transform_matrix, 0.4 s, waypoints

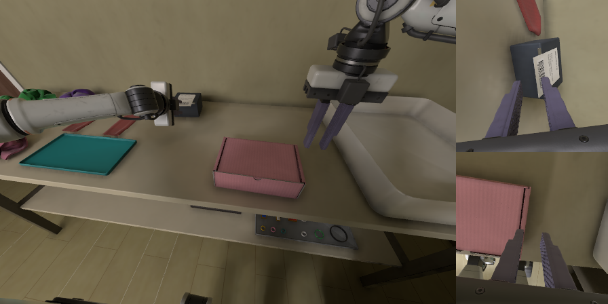R 481 -157 142, 0 0 -100, -2 -100 0, 27. L 699 297 91, 86 10 -50, 49 6 87, 30. Base. Head 9 43. Camera 152 12 390, 72 11 -68, 15 -99 0
right matrix: 1.000 -0.023 -0.002 0.481 -0.023 -1.000 0.003 -0.157 -0.002 -0.002 -1.000 0.142; gripper: 0.027
left matrix: -0.121 0.494 0.861 0.699 0.993 0.064 0.103 0.297 -0.004 0.867 -0.498 0.091; gripper: 0.030
base: 0.000 0.000 0.000
head: 0.151 0.752

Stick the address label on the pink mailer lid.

right matrix: 1.000 -0.024 -0.002 0.481 -0.024 -1.000 0.003 -0.157 -0.002 -0.003 -1.000 0.142
left matrix: -0.113 0.494 0.862 0.741 0.994 0.053 0.100 0.299 0.004 0.868 -0.497 0.089
head: 0.150 0.752
